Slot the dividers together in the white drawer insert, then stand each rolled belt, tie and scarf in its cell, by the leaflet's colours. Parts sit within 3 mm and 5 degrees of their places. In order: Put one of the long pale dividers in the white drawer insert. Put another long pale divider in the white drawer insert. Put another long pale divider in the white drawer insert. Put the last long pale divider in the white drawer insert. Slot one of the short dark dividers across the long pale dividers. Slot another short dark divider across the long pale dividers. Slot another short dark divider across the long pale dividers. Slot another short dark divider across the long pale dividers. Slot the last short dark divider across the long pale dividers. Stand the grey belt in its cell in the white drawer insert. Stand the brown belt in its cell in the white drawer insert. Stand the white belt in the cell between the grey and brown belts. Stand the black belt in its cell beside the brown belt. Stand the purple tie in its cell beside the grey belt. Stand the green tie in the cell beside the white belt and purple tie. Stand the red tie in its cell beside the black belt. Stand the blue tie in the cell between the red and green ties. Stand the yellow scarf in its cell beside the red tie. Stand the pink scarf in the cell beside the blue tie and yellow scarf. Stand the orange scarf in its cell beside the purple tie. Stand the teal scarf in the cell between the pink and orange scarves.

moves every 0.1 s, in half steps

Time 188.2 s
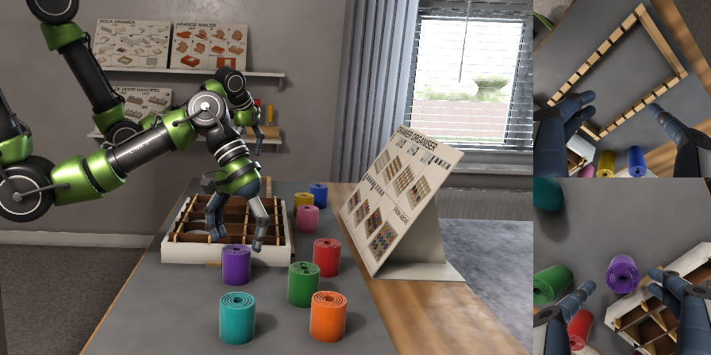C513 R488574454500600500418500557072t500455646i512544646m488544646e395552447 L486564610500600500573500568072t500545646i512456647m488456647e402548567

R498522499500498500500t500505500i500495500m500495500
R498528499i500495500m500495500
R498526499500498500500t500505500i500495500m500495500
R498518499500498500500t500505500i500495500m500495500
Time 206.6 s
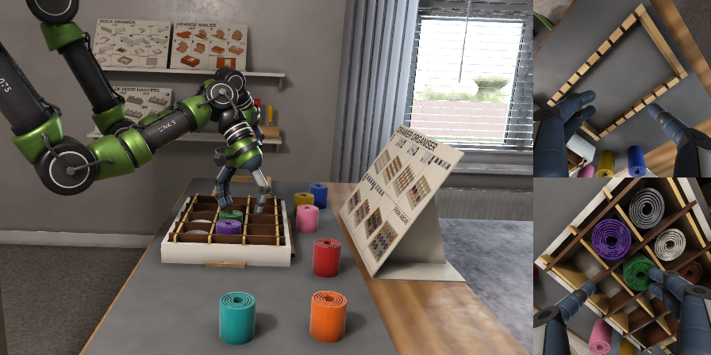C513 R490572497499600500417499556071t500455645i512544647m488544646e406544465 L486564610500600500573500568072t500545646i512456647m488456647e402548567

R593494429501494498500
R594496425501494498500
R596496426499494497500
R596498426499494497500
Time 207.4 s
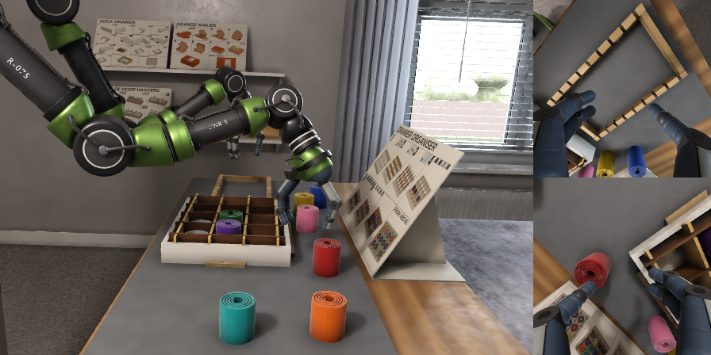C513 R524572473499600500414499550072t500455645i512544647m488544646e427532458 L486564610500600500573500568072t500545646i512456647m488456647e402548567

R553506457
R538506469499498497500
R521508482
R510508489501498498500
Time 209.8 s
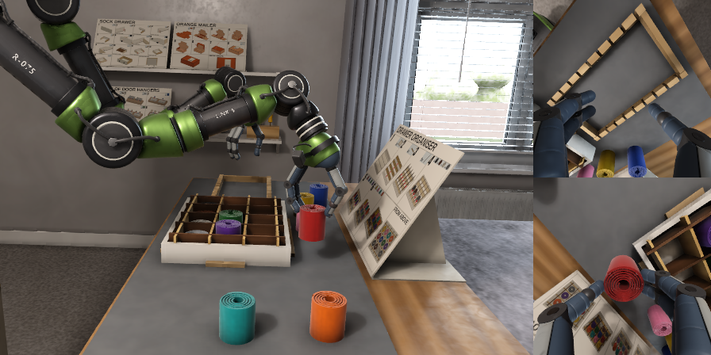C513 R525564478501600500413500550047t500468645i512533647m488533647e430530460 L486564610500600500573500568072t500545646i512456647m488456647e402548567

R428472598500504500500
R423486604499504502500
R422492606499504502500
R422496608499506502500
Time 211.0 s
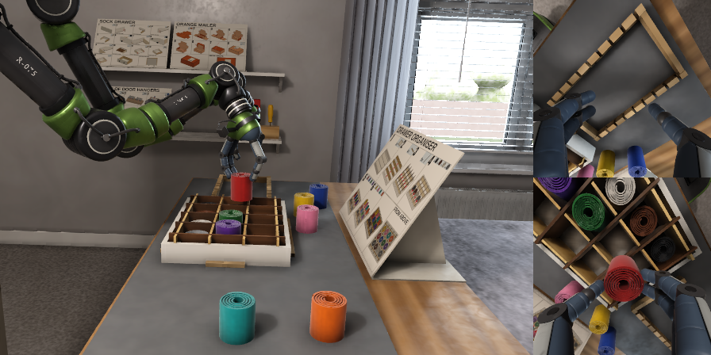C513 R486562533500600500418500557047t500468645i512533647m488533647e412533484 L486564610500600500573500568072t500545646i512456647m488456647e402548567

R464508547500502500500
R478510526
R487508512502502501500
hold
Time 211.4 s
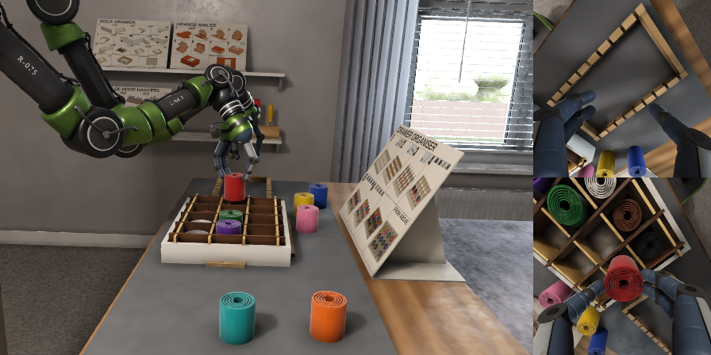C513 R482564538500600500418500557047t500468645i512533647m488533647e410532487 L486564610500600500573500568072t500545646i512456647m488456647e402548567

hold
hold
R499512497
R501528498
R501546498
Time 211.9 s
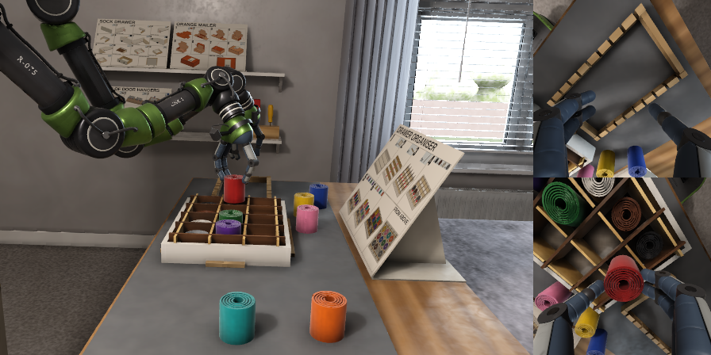C513 R482567538500600500418500558047t500468645i512533647m488533647e410532487 L486564610500600500573500568072t500545646i512456647m488456647e402548567

R499554497
R497550497
R497538497
R499524497
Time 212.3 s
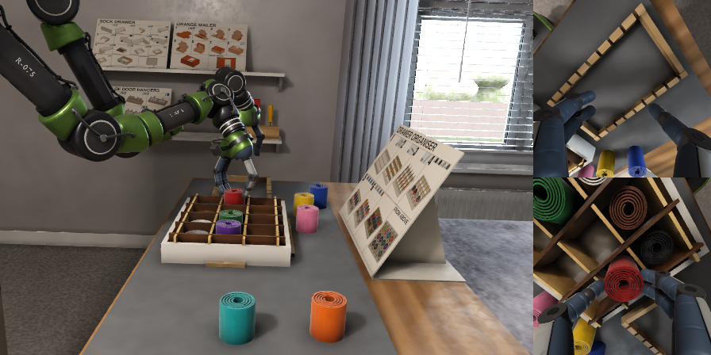C513 R482576538500600500418500558047t500468645i512533647m488533647e409533486 L486564610500600500573500568072t500545646i512456647m488456647e402548567

R498514499
R498506499
hold
hold
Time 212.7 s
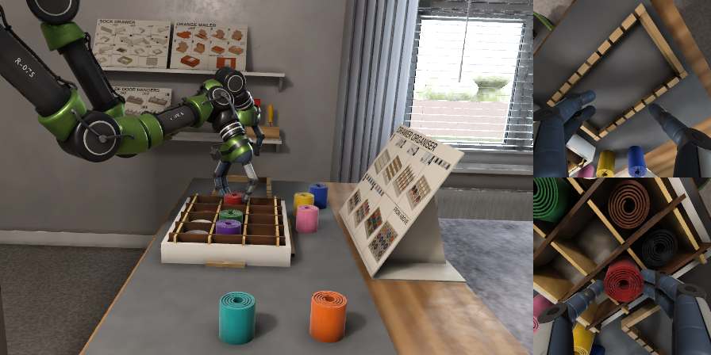C513 R482578538500600500418500558047t500468645i512533647m488533647e409534486 L486564610500600500573500568072t500545646i512456647m488456647e402548567

R499498497
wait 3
Rt500509499i500492499m500492499
Rt500499500i500499500m500499500
Rt500499500i500501500m500502500
Rt500498500i500503500m500503500
Rt500497500i500504500m500504500
Rt500492500i500508500m500508500
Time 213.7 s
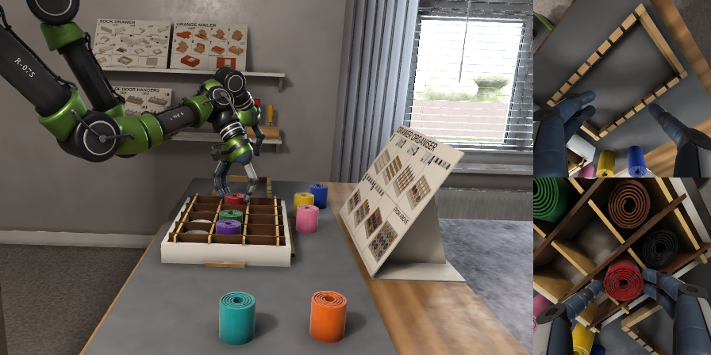C513 R482578538500600500418500558054t500465645i512536647m488536647e409534486 L486564610500600500573500568072t500545646i512456647m488456647e402548567

Rt500490500i500509500m500508500
hold
hold
hold
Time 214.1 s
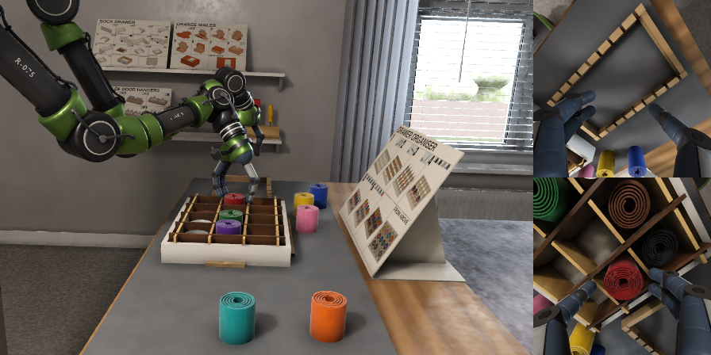C513 R482578538500600500418500558071t500456645i512544647m488544647e409534486 L486564610500600500573500568072t500545646i512456647m488456647e402548567

L506498494
L520498486500504500500
R499490497 L540498472500506500500
R499474497 L561496460500510500500
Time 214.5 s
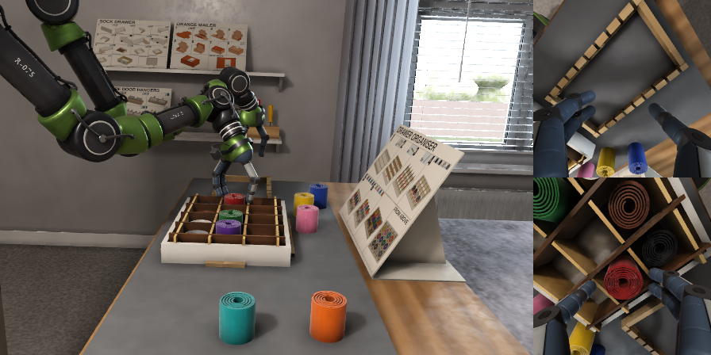C513 R482577538500600500418500558071t500455645i512544647m488544647e409533486 L491564607500600500575500566072t500545646i512456647m488456647e405547567

R503454486 L580496448500512500500
R508440465500502500500 L595496440500514500500
R518442436500504500500 L602498432501516498500
R527454412500506500500 L605498431501516498500
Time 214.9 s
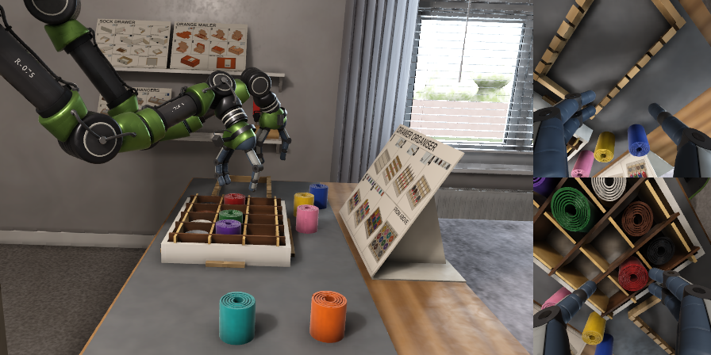C513 R485567531500600500419500559071t500455645i512544647m488544647e410534484 L508564597499600500580501559072t500545646i512456647m488456647e415542565

R533470395500508500500 L603498430501516498500
R536482385500508500500 L602500434501516498500
R537488382500508500500 L597504436501516498500
R538494380500508500500 L593510441501514498500
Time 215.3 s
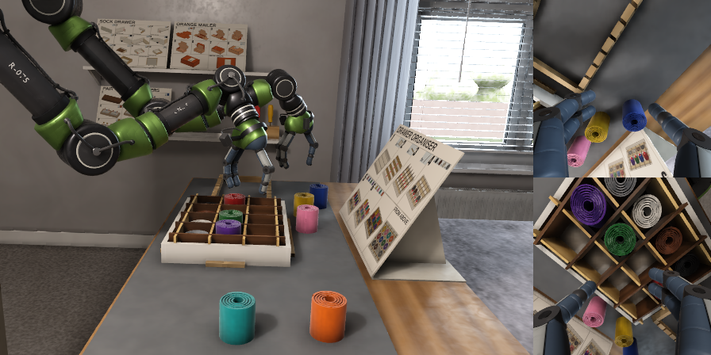C513 R492564511500600501422499563071t500455645i512544647m488544647e412538475 L527565585499600500586501551072t500545646i512456647m488456647e428533562

R539496378500508500500 L582518446499512497500
R539498376498510499500 L572528451499512497500
R539498376498510499500 L556534462
R539498376498510499500 L536536475501506498500
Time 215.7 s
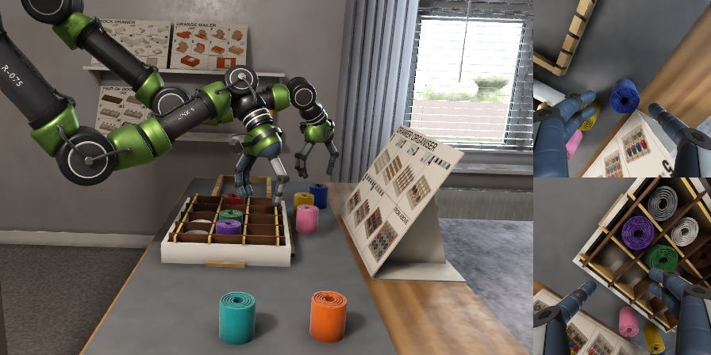C513 R499564489500600501426499567071t500455645i512544647m488544647e414540466 L539571577499600500589501546072t500545646i512456647m488456647e437524560

R539498376500508500500 L517530487
R537498375500508500500 L504520495
R537498375500508500500 L499510497
R539498376498508499500
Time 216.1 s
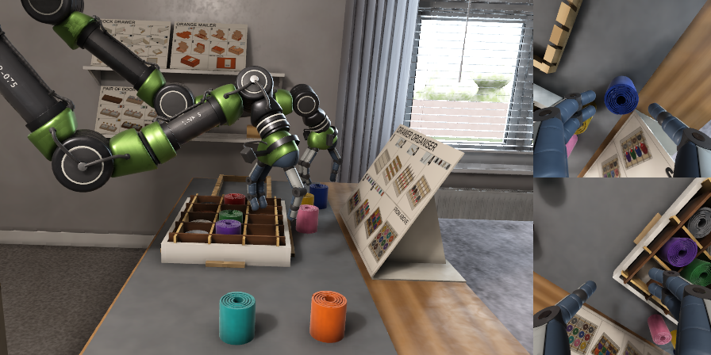C513 R507564467499600501429499571071t500455645i512544647m488544647e417540457 L541574576500600500589500545072t500545646i512456647m488456647e439522559

R541498377499510497500
R539498376499510497500 L498498499
R539500376498510499500
R539498376498508499500
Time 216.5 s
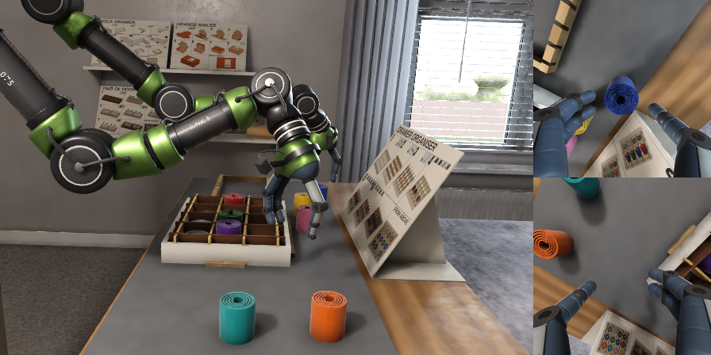C513 R515564445500600500434499575071t500455645i512544647m488544647e421538449 L541575576500600500589500545072t500545646i512456647m488456647e439522559

R539498376500508500500
R539498376501508498500
R537498384501508498500
R533498395499508497500
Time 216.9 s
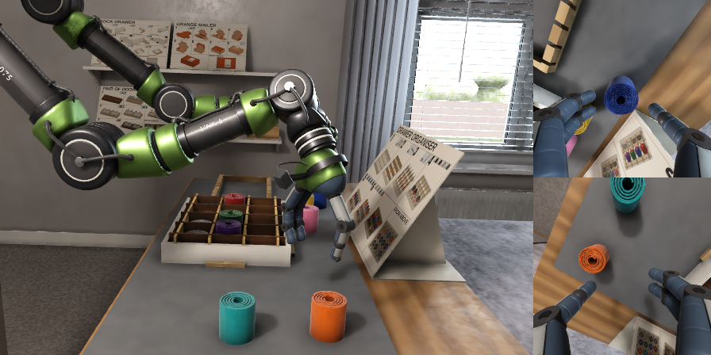C513 R522564423500600501437499578071t500455645i512544647m488544647e427534440 L541575576500600500589500545072t500545646i512456647m488456647e439522559

R526498414498506499500
R518498436498504499500
R513498458
R507498475
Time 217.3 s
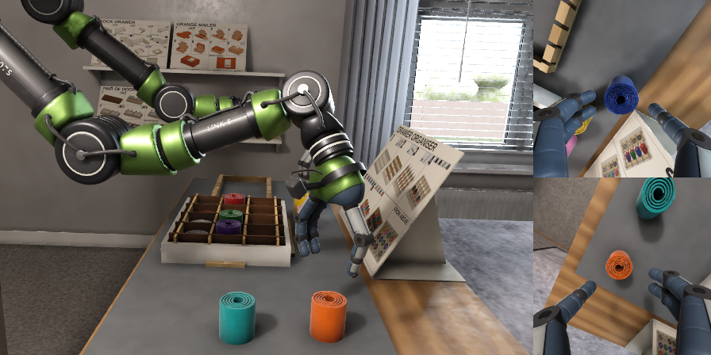C513 R526564412500600500439499579071t500455645i512544647m488544647e431530435 L541575576500600500589500545072t500545646i512456647m488456647e439522559

R503498486499502497500
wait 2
R497498501500500500500
R497498501
hold
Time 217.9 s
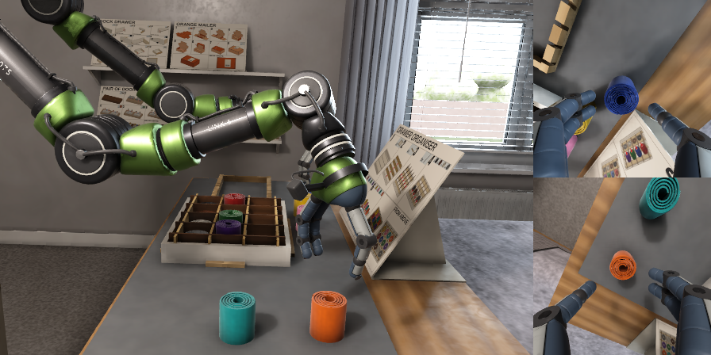C513 R526564411500600500440500580071t500455645i512544647m488544647e432530434 L541575576500600500589500545072t500545646i512456647m488456647e439522559

hold
hold
L497498501
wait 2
L497508501t500495500i500505500m500505500
L496520501
L496528501t500495500i500505500m500505500
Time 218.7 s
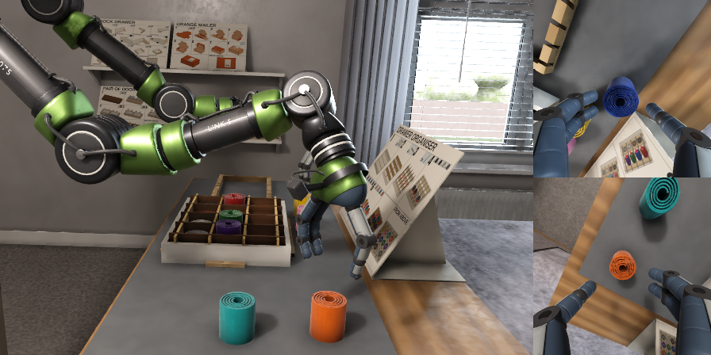C513 R526564411500600500440500580071t500455645i512544647m488544647e432530434 L541577577500600500589500545065t500541646i512459647m488460647e439522559

L496526501t500495500i500505500m500505500
L498516499t500495500i500505500m500505500
Lt500495500i500505500m500505500
Lt500495500i500505500m500505500
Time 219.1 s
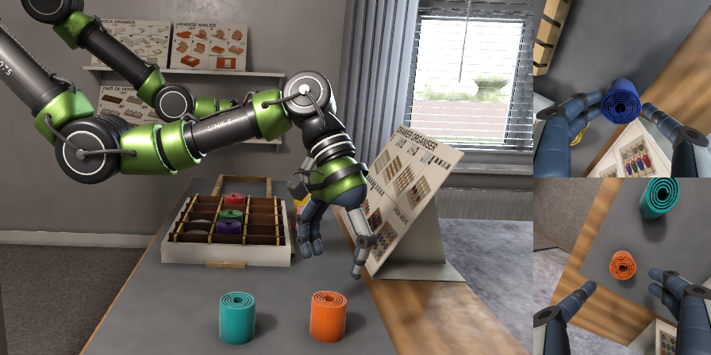C513 R526564411500600500440500580071t500455645i512544647m488544647e432530434 L541580577500600500589500545054t500536646i512465647m488465647e439522559

Lt500495500i500505500m500505500
Lt500495500i500505500m500505500
L496494501t500497499i500503499m500502499
L496480501t500490497i500507498m500507498
L492462497t500483495i500512497m500512497
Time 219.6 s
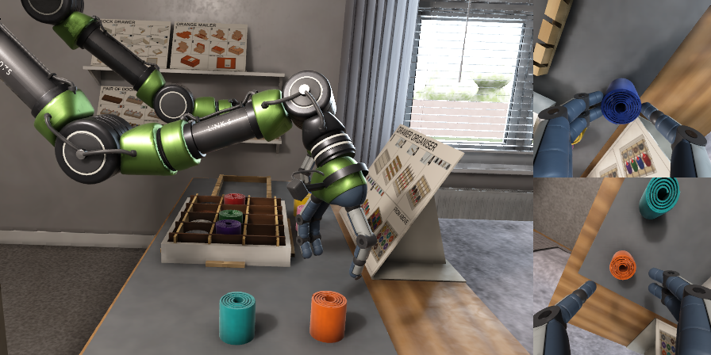C513 R526564411500600500440500580071t500455645i512544647m488544647e432530434 L541579577500600500589500545049t500533645i512467647m488467646e439522559

L485438488t500482495i500514497m500514497
L473420476i500515497
L455418459500498500500
L437428444
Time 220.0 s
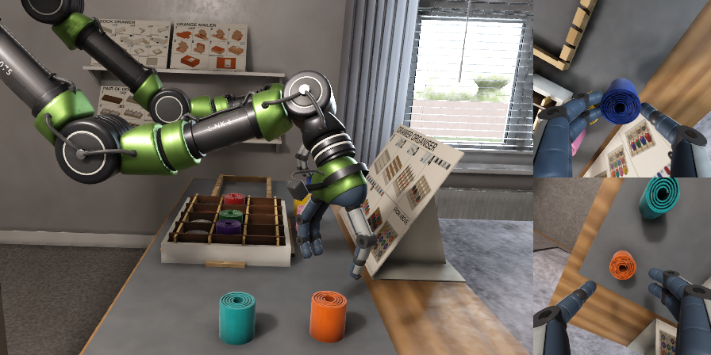C513 R526564411500600500440500580071t500455645i512544647m488544647e432530434 L537567573500600500589499545048t500532645i512467646m488467646e436526557

L423444430
L415460421499496502500
L409476415
L404488411499496502500
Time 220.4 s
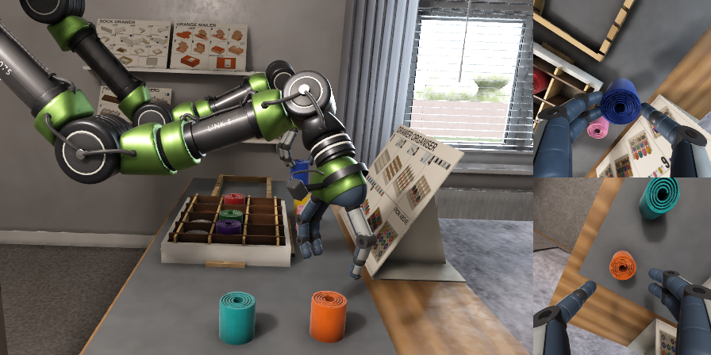C513 R526564411500600500440500580071t500455645i512544647m488544647e432530434 L525559561501600500589499547048t500532645i512467646m488467646e426535551

L401496408499496502500
L401500408499496502500
L401500408499496502500
L401500408499496502500
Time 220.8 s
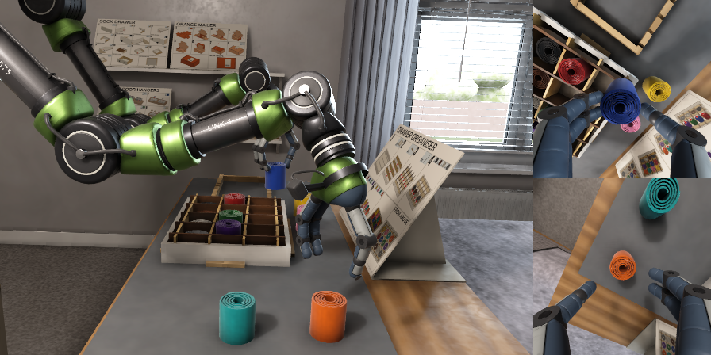C513 R526564411500600500440500580071t500455645i512544647m488544647e432530434 L506558543501600500587499549048t500532645i512467646m488467646e414543545

L402502411
L405504414499496502500
L413508421
L425514431
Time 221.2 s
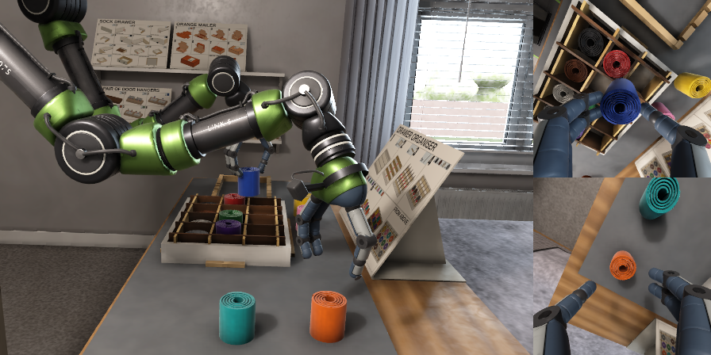C513 R526564411500600500440500580071t500455645i512544647m488544647e432530434 L489559527501600500586499551048t500532645i512467646m488467646e403548540

L445522451499498502500
L468528472
L485524488
L495518496
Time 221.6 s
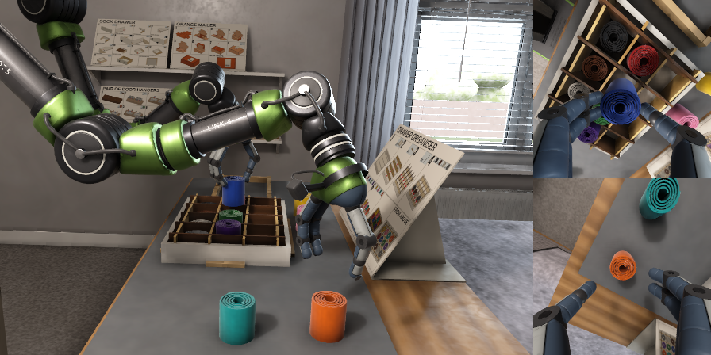C513 R526564411500600500440500580071t500455645i512544647m488544647e432530434 L482563521500600500586500551048t500532645i512467646m488467646e397550539

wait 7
L497500501
hold
hold
hold
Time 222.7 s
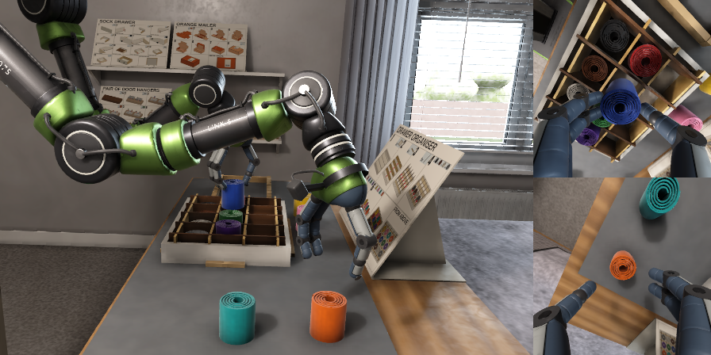C513 R526564411500600500440500580071t500455645i512544647m488544647e432530434 L482564520500600500586500551048t500532645i512467646m488467646e397550539

L499512502
L499528502
L499546502499500502500
L497552501
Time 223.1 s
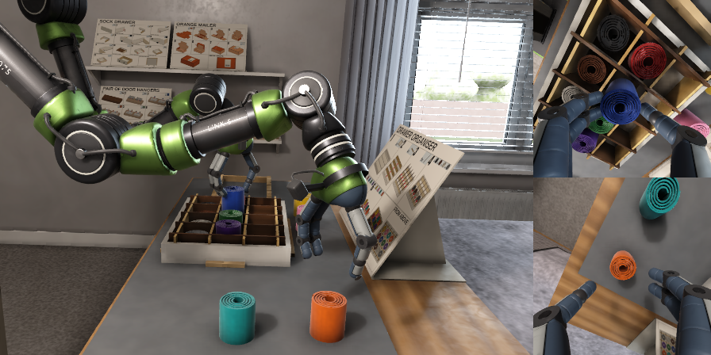C513 R526564411500600500440500580071t500455645i512544647m488544647e432530434 L482570520499600500586501551048t500532645i512467646m488467646e395551540

L497548501
L497540501
L497526501
L497514501
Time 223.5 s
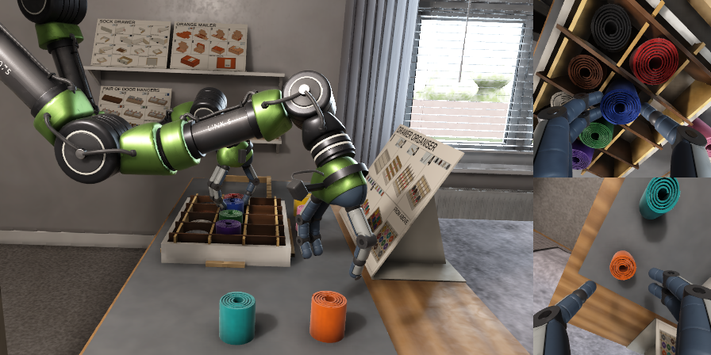C513 R526564411500600500440500580071t500455645i512544647m488544647e432530434 L482577521499600500586501551048t500532645i512467646m488467646e393552541

L497506501
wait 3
Lt500488498i500512498m500511498
Lt500496499i500504499m500504499
Lt500501500i500499500m500499500
Lt500502500i500498500m500498500
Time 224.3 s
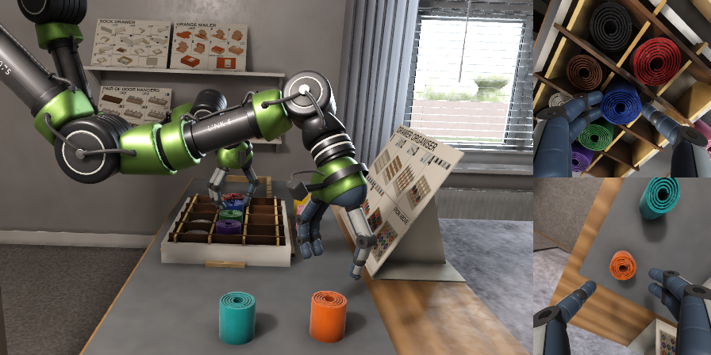C513 R526564411500600500440500580071t500455645i512544647m488544647e432530434 L482578521499600500586501551051t500534645i512465647m488466646e392552541

Lt500503500i500497500m500497500
Lt500504500i500496500m500496500
Lt500510500i500490500m500490500
Li500492500m500492500
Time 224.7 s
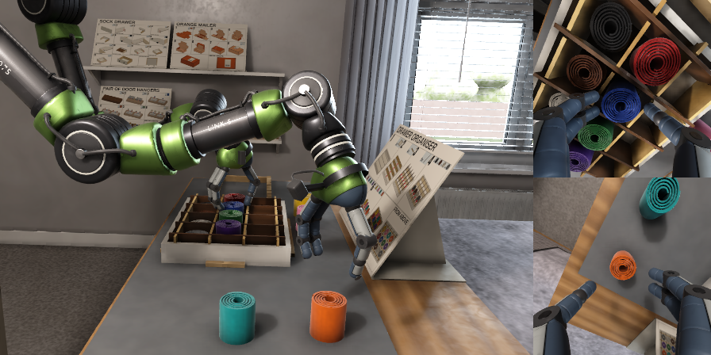C513 R526564411500600500440500580071t500455645i512544647m488544647e432530434 L482578521499600500586501551065t500541645i512459647m488460646e392552541

Li500495500
hold
L500496500
L500480500
L502466505500498500500t500501501
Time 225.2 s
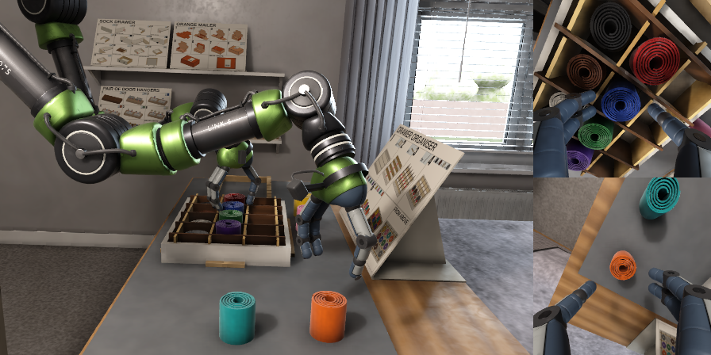C513 R526564411500600500440500580071t500455645i512544647m488544647e432530434 L482577521499600500586501551071t500544645i512456647m488457646e393552541

L527464524501492498500
L558472546501484498500
L584484563500476500500
L597492574500472500500
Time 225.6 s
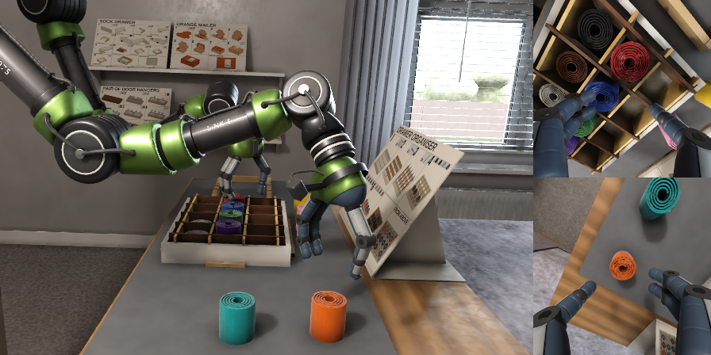C513 R526564411500600500440500580071t500455645i512544647m488544647e432530434 L491572527499600500581501558072t500546646i512456647m488457646e401549541

L603496581500470500500
L605498581501472498500
L602498578501472498500
L597500574501472498500
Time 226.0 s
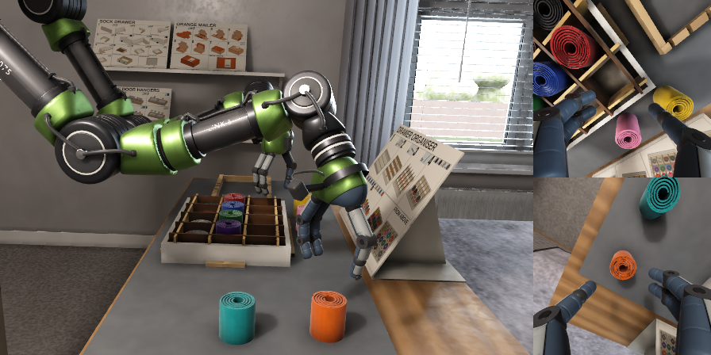C513 R526564411500600500440500580071t500455645i512544647m488544647e432530434 L510572541499600499569501572072t500546646i512456647m488457646e417541543

L590504570501474498500
L580508562501478496500
L563512550501482496500
L545512535501488496500
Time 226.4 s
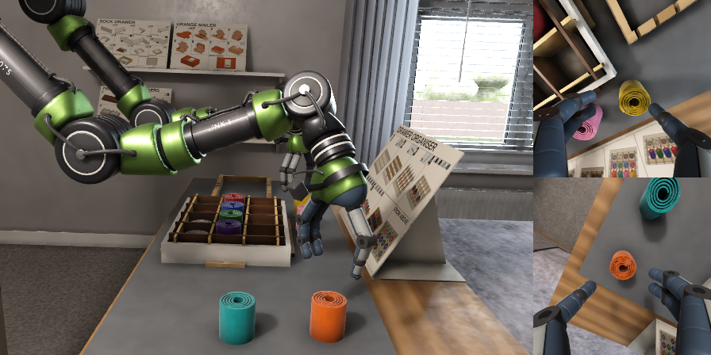C513 R526564411500600500440500580071t500455645i512544647m488544647e432530434 L525573553499600500558501581072t500546646i512456647m488457646e430532546

L525512519501492498500
L509510510
hold
L499500502
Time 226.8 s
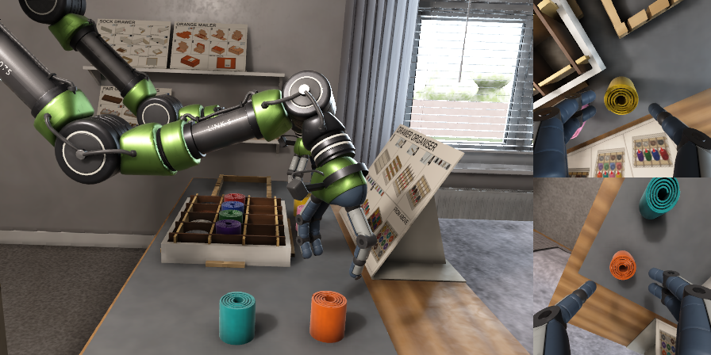C513 R526564411500600500440500580071t500455645i512544647m488544647e432530434 L528575555500600500555500583072t500546646i512456647m488457646e433529547

hold
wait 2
L498510499t500496500i500504500m500505501
L498522499i500505500m500505500
L497528501t500496500i500505500m500505500
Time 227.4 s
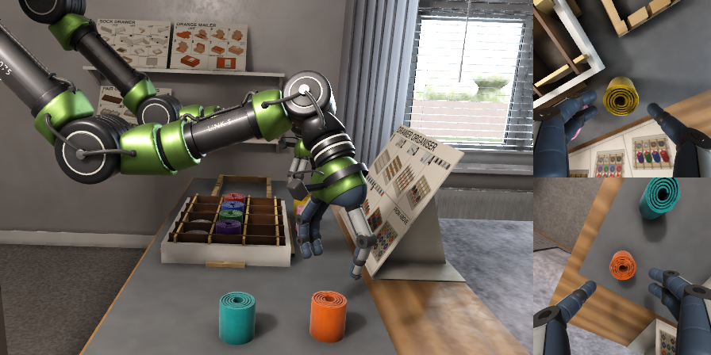C513 R526564411500600500440500580071t500455645i512544647m488544647e432530434 L529577555500600500555500583067t500543646i512459647m488460647e432529547

L497526501t500495500i500505500m500505500
L497516501t500495500i500505500m500505500
Lt500495500i500505500m500505500
Lt500495500i500505500m500505500
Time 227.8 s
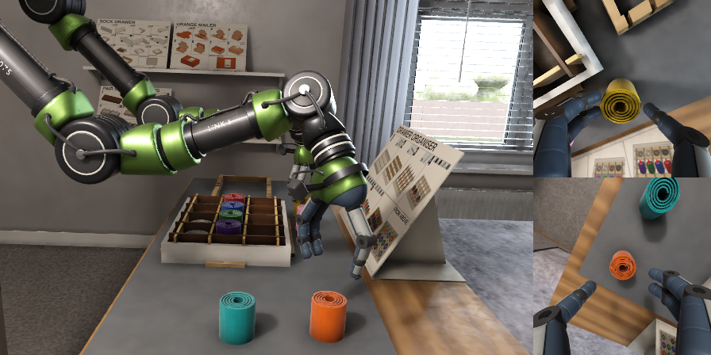C513 R526564411500600500440500580071t500455645i512544647m488544647e432530434 L529581555500600500555500583056t500537646i512464647m488465647e432529547

Lt500495500i500505500m500505500
Lt500495500i500505500m500505500
L497496501t500499500i500501500m500501500
L496482501t500493498i500504499m500505499
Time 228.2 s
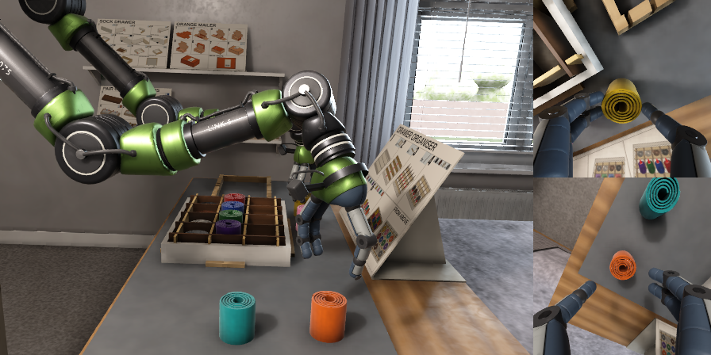C513 R526564411500600500440500580071t500455645i512544647m488544647e432530434 L529581555500600500555500583051t500535646i512467647m488467647e432530547

L494464498t500487497i500509498m500509498
L487440493t500483495i500512497m500513497
L475424487t500485496
L454422475t500485496i500513497m500514497
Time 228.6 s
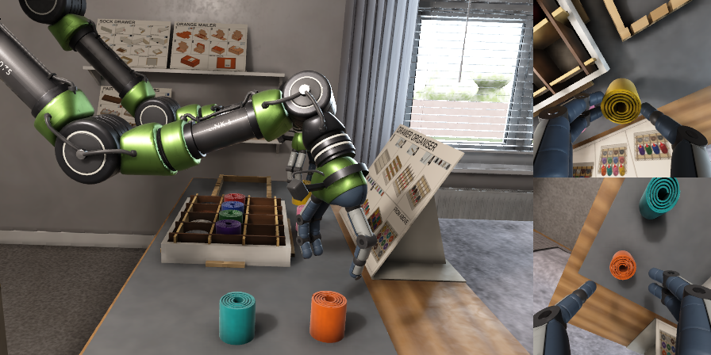C513 R526564411500600500440500580071t500455645i512544647m488544647e432530434 L526570554500600500555500583048t500533645i512468646m488468647e431530546

L432432463500502500500t500485497
L413454452
L402476447499502502500
L404494447499502502500
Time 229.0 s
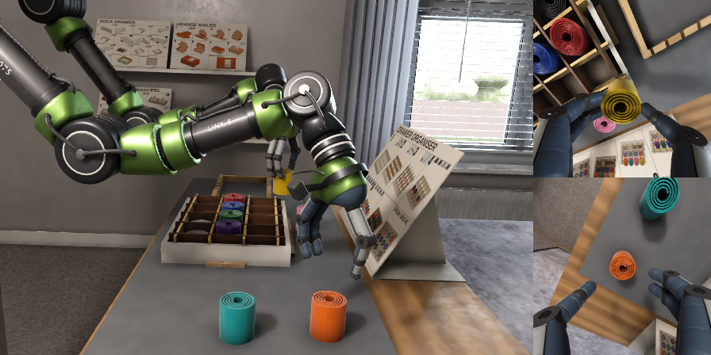C513 R526564411500600500440500580071t500455645i512544647m488544647e432530434 L511562545501600500556500583048t500533645i512468646m488468647e422537543

L415504453499502502500
L434510464
L454514475501502503500
L473512486
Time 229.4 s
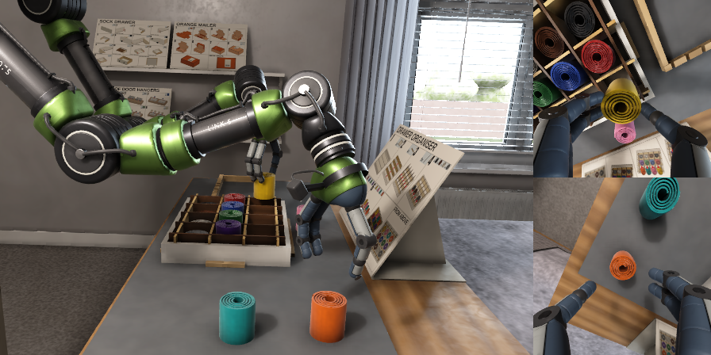C513 R526564411500600500440500580071t500455645i512544647m488544647e432530434 L500564539501600500557500582048t500533645i512468646m488468647e413543541

L486510493
hold
hold
L497500501
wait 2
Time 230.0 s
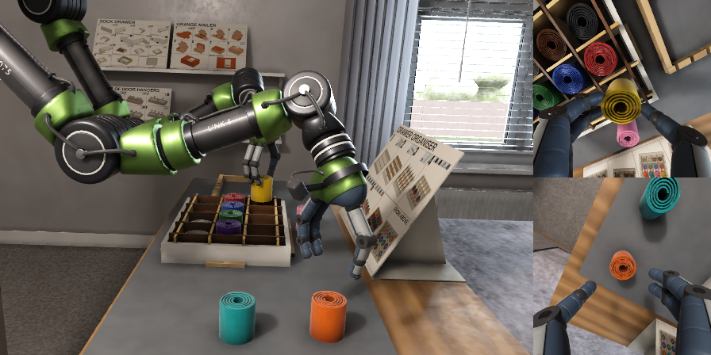C513 R526564411500600500440500580071t500455645i512544647m488544647e432530434 L499565538500600500557500582048t500533645i512468646m488468647e412544541

L497512501498500499500
L498528499496500499500
L497544501
L497548501
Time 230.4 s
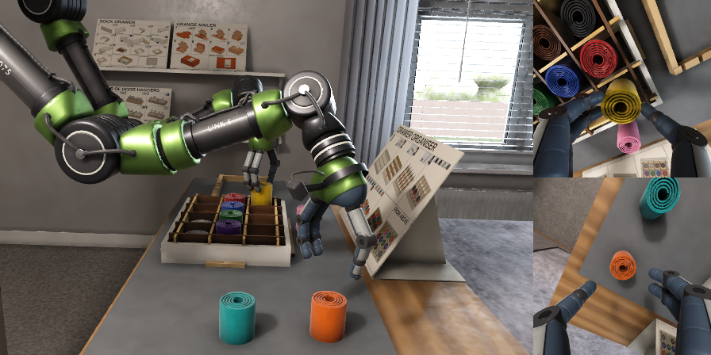C513 R526564411500600500440500580071t500455645i512544647m488544647e432530434 L499571538500600499557501582048t500533645i512468646m488468647e410545542

L497544501
L498536499
L498524499500500500500
L498514499
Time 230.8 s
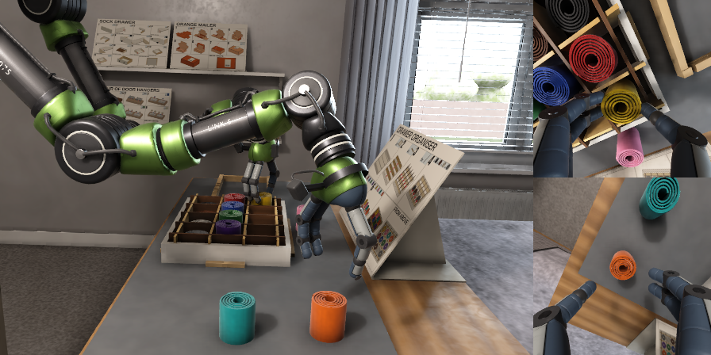C513 R526564411500600500440500580071t500455645i512544647m488544647e432530434 L499577538500600499557501582048t500533645i512468646m488468647e408546542

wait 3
Lt500489498i500510498m500510498
Lt500496500i500503500m500504500
Lt500501500i500499500m500499500
Lt500502500i500498500m500498500
Lt500503500i500497500m500497500
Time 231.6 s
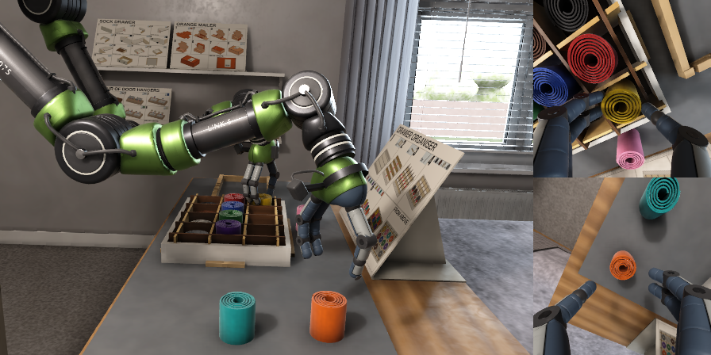C513 R526564411500600500440500580071t500455645i512544647m488544647e432530434 L499578538500600499557501582052t500535645i512466647m488466647e408546542

Lt500504500i500496500m500496500
Lt500509500i500490500m500490500
hold
hold
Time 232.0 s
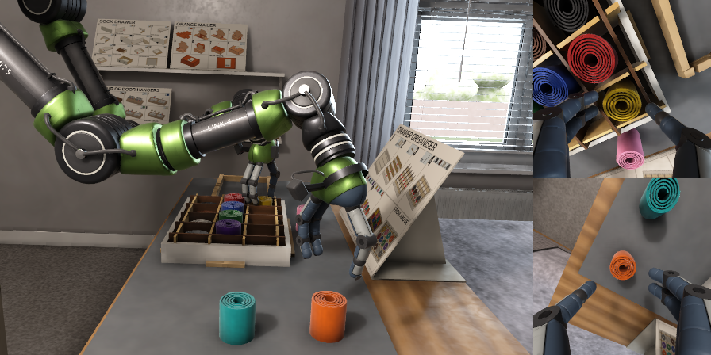C513 R526564411500600500440500580071t500455645i512544647m488544647e432530434 L499578538500600499557501582068t500543645i512458647m488458647e408546542

hold
L499496502t500501500
L499482502
L504468499
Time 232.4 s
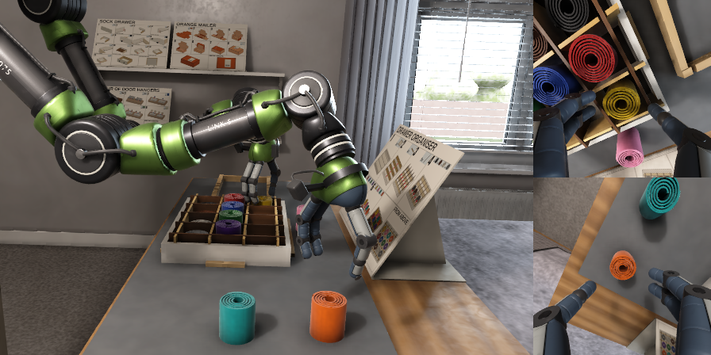C513 R526564411500600500440500580071t500455645i512544647m488544647e432530434 L499576538500600499557501582072t500545645i512456647m488456647e408546542

L530464487500504500500
L560472474500508500500
L590482462500512500500
L604492458502514501500
